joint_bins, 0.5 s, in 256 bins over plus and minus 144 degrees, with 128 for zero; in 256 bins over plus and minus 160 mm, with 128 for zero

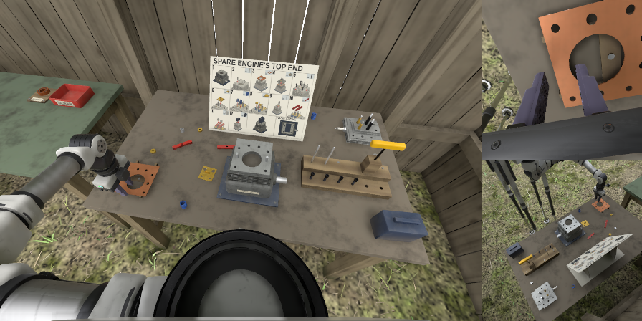R joints -92 90 109 92 90 71 101, 597 400 44, 0 -1 -100, 99 -17 0, 32. Torso joints 663. Base. Head 0 54. Camera 243 0 694, 59 0 -81, 0 -100 0

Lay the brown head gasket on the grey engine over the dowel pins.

128 127 129 127 129 127 128 75 128 128 128 128 128 128
